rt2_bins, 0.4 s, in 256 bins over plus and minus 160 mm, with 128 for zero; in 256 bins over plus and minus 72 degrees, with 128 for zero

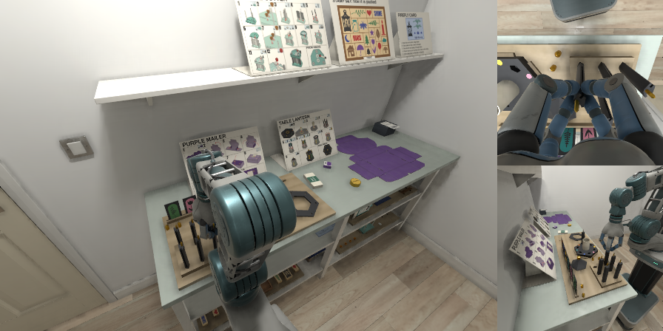R 420 -80 169, 0 0 -100, 84 54 0, 12, tips 0 -14 157, 15 0 156, 0 17 157, -18 0 157. Base. Camera 7 107 752, 63 -52 -58, -64 -77 0

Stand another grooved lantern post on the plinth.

0 120 83 156 128 128 99 255 128 129 128 127 128 128 128 127 128 129 128 127 128 128 128
